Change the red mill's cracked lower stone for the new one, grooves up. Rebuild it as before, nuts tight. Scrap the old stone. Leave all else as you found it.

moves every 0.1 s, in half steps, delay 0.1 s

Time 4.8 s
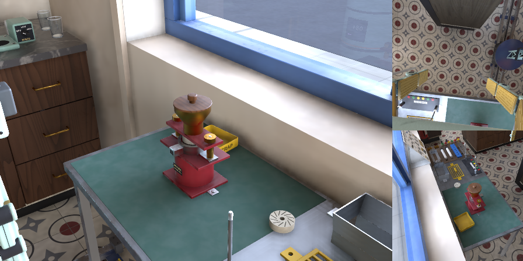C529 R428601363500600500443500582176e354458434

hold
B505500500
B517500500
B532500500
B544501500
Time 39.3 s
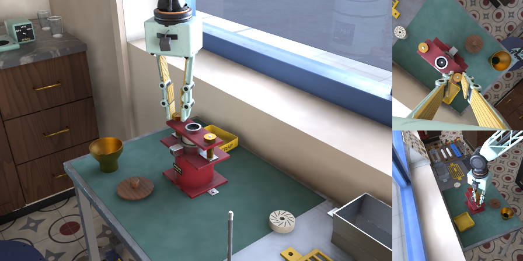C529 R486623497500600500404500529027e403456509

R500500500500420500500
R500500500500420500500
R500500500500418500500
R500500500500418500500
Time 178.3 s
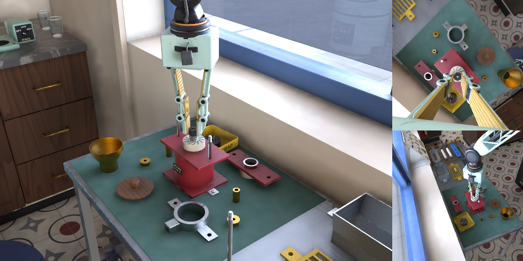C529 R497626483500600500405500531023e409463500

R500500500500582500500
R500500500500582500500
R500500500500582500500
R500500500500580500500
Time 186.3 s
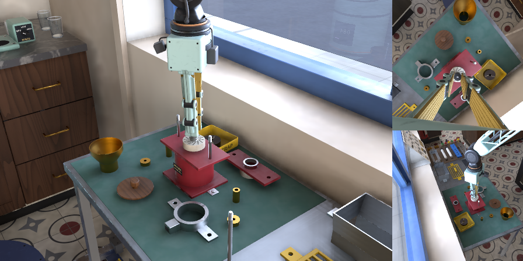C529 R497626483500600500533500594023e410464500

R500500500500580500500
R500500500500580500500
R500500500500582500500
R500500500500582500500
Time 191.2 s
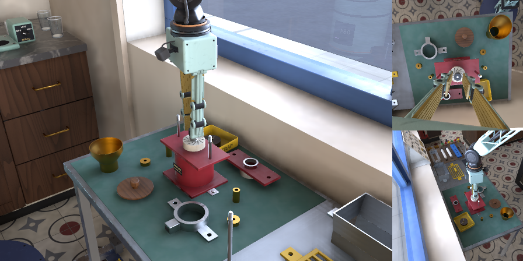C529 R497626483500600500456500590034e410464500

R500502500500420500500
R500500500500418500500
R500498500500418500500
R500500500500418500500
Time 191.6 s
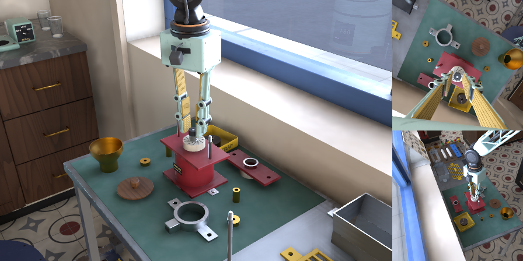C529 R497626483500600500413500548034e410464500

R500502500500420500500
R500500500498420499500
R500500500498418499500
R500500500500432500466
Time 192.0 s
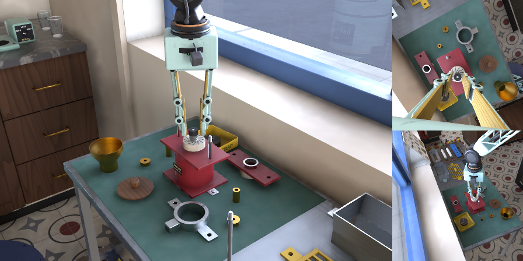C529 R497626483500600500400500490034e410464500

R500500500500458500500
R500500500500482500500
R500498500500494500500
hold
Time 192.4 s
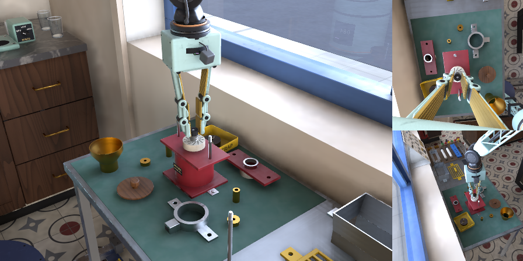C529 R497627483500600500407500463024e410464500

hold
hold
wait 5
R498496499500536500500
R498496499500570500500
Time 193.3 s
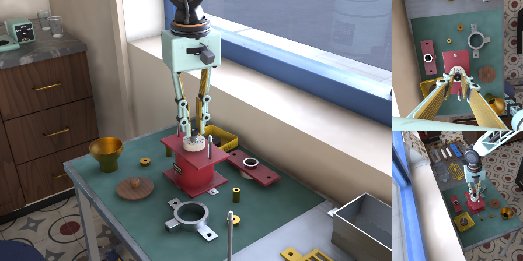C529 R497627483500600500406500465023e410464500

R500496500500584500500
R500496500500584500500
R500496500500584500500
R500496500500584500500
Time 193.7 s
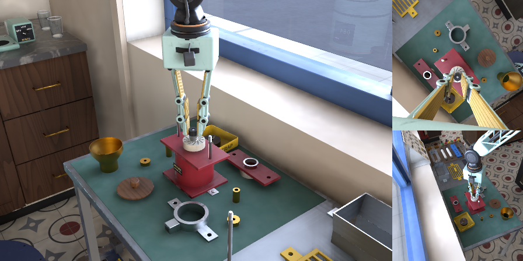C529 R497627483500600500403500526023e410464500

R500496500500586500500
R500496500500582500500
R500496500500560500500
R500496500500540500500
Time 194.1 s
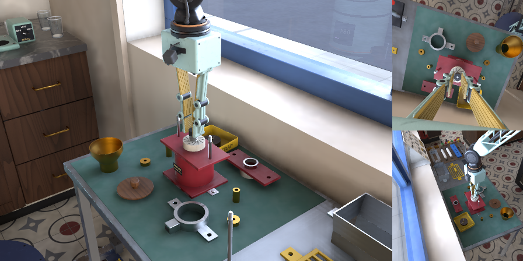C529 R497627483500600500435500576023e410464500

R500496500500530500500
R500496500500526500500
R500496500500526500500
R500496500500530500500
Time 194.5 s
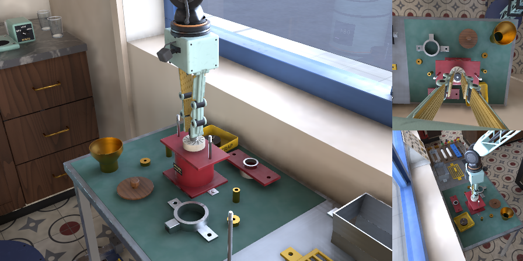C529 R497627483500600500454500589023e410464501

R500496500500548500500
R500496500500570500500
R500496500500582500500
R500496500501582498500
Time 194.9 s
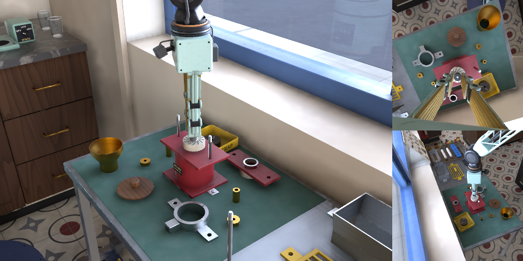C529 R497627483500600500494500600023e410464501

R498496499501562498500
R500496500500542500500
R500496500502530501500
R500496500502528501500
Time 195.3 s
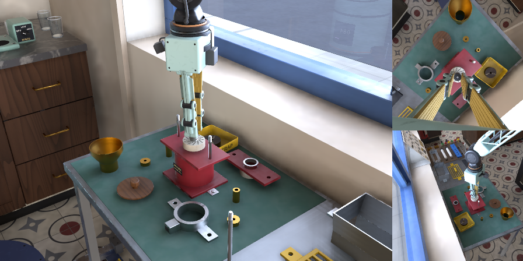C529 R497627483500600500535500594023e410464501

R498496499500526500500
R500496500500528500500
R500496500500546500500
R500496500500568500500
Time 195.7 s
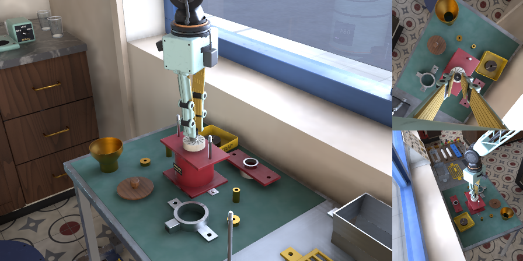C529 R497627483500600500555500584023e410464500

R498496499500570500500
R498496499500556500500
R498496499500538500500
R500496500500524500500
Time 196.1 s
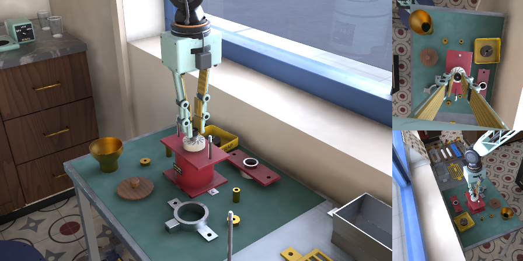C529 R497627483500600500586500551023e410464500

R500496500500518500500
R500496500500516500500
R498496499500516500500
R498496499500516500500
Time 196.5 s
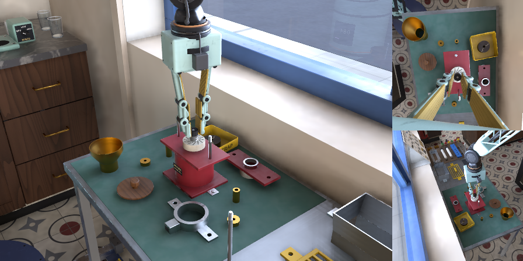C529 R497627483500600500592500538023e410464500

R498496499500526500500
R500496500500538500500
R500496500500546500500
R498496499500546500500
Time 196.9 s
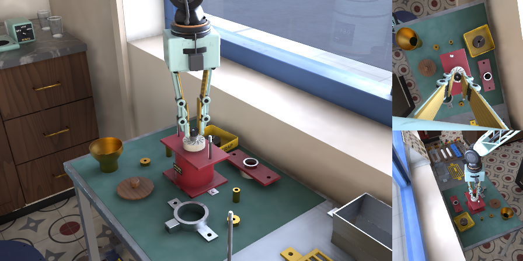C529 R497627483500600500599500517023e410464500

R498496499500548500500
R498496499500548500500
R500498500500538500500
R500498500500524500500
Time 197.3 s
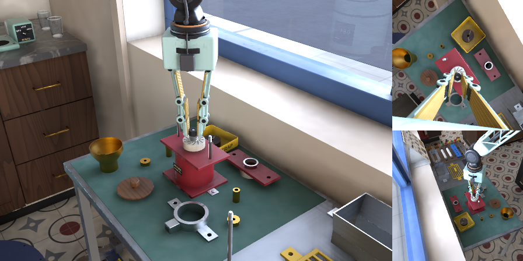C529 R497627483500600500598500483022e410464500

R500500500500500500500
hold
hold
hold
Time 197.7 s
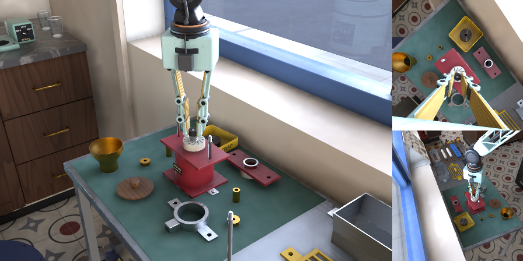C529 R497627483500600500598500479022e410464500

hold
R500500500500498500512
hold
R500496500
R500482500
R499466497500496500500
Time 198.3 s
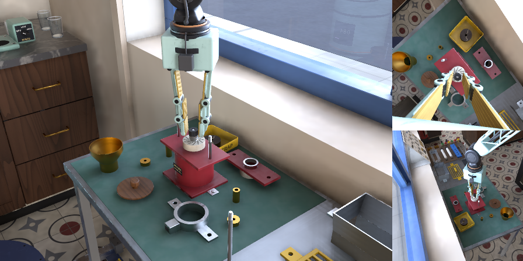C529 R497626483500600500598500480034e410464500

R498454487500490500500
R498452471500482500500
R494470444499474502500
R492496423499468502500
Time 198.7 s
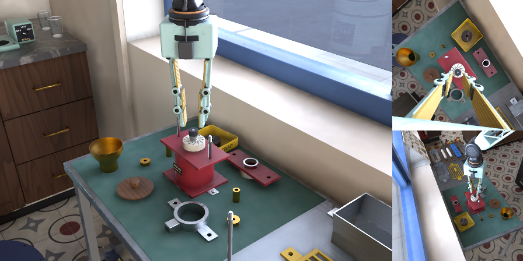C529 R496618480501600500599499487034e405460499

R491526404500464500500
R491546397500460500500
R489564400500458500500
R489576407498458499540
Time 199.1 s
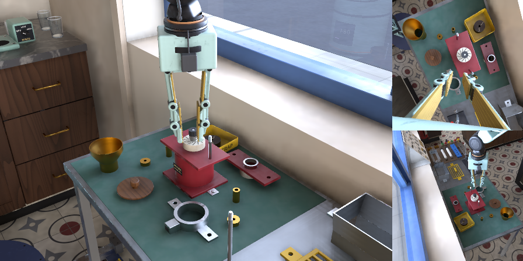C529 R494621461500600501599500514034e406463489

R491586417496458498540
R494594428496460498540
R496594450496462498540
R497586469496468498540
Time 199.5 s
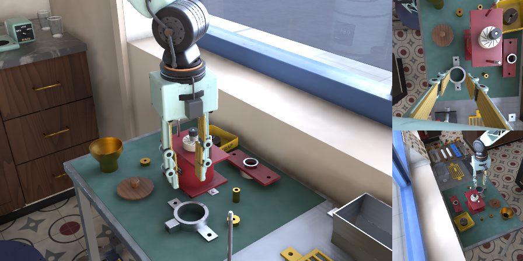C529 R493639443500600502590500543060e413475475

R498568487496478498540
R500548496496488500533
R500522500
R502508501498500499500
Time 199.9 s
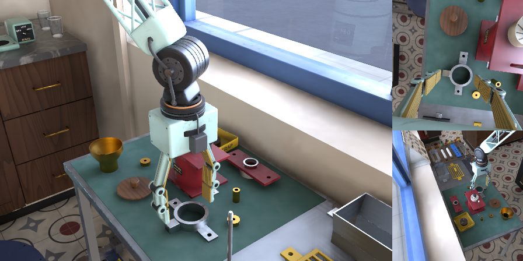C529 R492654439500600501581500559118e418483471

hold
hold
R500502500
hold
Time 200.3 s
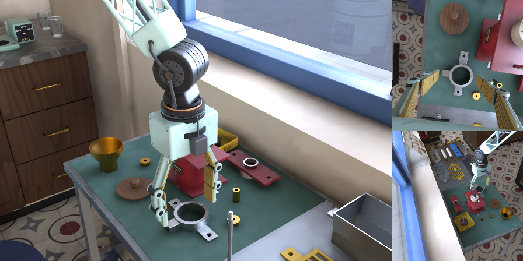C529 R492655439500600500581500559122e419484471

hold
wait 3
R499502502
hold
hold
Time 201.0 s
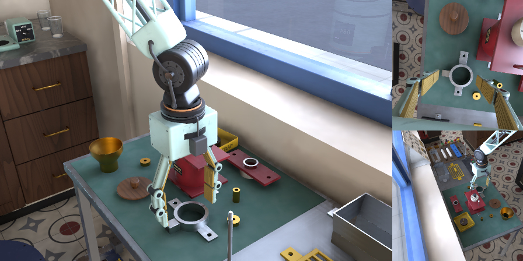C529 R492655439500600500581500559122e419484471

hold
R500510500
R498522499500502500500
R498528499
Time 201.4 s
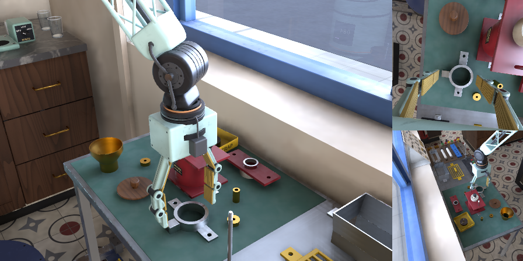C529 R492657439500600500581500559122e419484471

R500524500
R500516500
R500510500
hold
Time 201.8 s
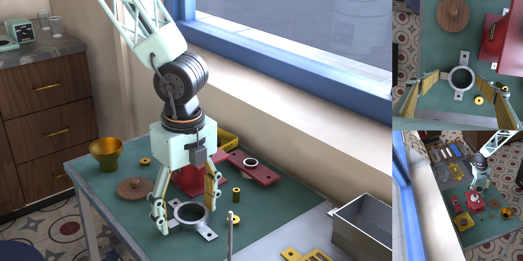C529 R492661439500600500582500558122e421487470

R500502500498500499460
R500502500500500500460
R500500500500500500460
R500500500500500500460
